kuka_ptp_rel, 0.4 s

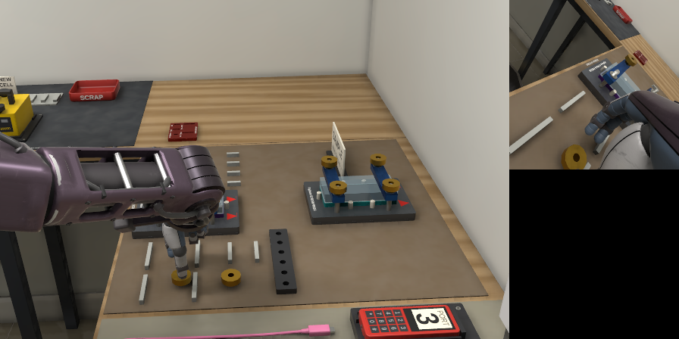R joints 77 86 -98 103 123 -57 -79, 365 -323 40, 0 0 -100, 19 98 0, 36, tips 13 15 104, 20 64 105, 5 64 105, -8 33 55, -18 32 50. Torso joints 617. Base. Camera 191 -968 537, 36 80 -48, 91 -42 -2

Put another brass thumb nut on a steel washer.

PTP_REL {A1 -1.75, A2 -1.74, A3 -2.25, A4 -1.87, A5 0.86, A6 3.23, A7 -2.77}
GRIP(36.3)
